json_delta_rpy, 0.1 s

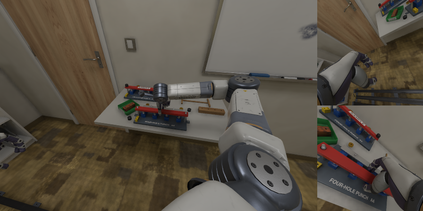R 512 -421 73, 0 0 -100, 62 -79 0, 46, tips 15 16 125, 24 77 125, 7 77 125, -10 41 64, -22 40 57. L 591 202 156, 0 0 -100, -84 54 0, 41, tips 15 -19 124, 24 -75 125, 7 -75 126, -10 -40 66, -21 -39 60. Base. Head -41 37. Camera 115 -57 527, 60 -52 -61, -66 -75 0

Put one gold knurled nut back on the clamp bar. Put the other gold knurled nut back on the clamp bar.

{"right": {"position": {"x": 0.0, "y": -0.1, "z": 7.2}, "grip": 0.49, "ring": {"ring_x": 0.1, "ring_y": 0.3, "ring_z": 1.7}}}
